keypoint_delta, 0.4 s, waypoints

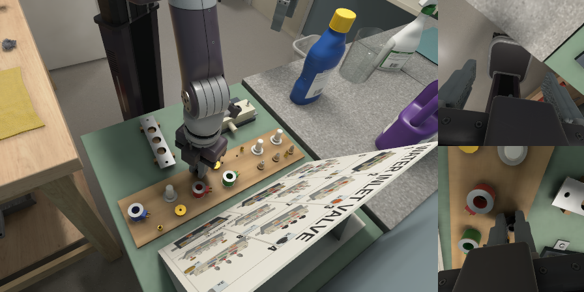R 10 503 315, 0 100 1, -84 -1 54, 14. L 227 350 748, 0 100 0, -49 0 -87, 94. Base. Camera 536, 9 79 60, 99 -11 0

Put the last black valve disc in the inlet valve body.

R507442533488499508511499493 L499500501501500499501500499 B500500501
